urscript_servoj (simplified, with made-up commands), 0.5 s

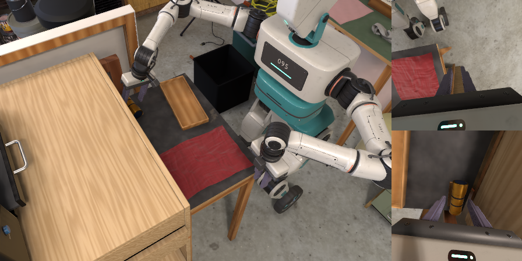R joints 105 51 -110 85 -98 77 -55, 580 -380 62, 24 -20 -95, 97 3 24, 69. L joints 104 52 -93 109 -80 94 -130, 430 229 108, 0 0 -100, 13 99 0, 26. Torso joints 309. Base. Camera 906 488 1064, -36 -47 -81, -80 60 1
right: servoj([1.8361, 0.8866, -1.9213, 1.4909, -1.7073, 1.3524, -0.9548])
right: rq_move(117)
left: servoj([1.8096, 0.8997, -1.6311, 1.9071, -1.3920, 1.6403, -2.2636])
left: rq_move(203)
set_torso([0.309])
set_base([0.000, 0.000, 0.0000])

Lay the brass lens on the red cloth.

right: servoj([1.7799, 0.8774, -1.9306, 1.4533, -1.7311, 1.2928, -0.9643])
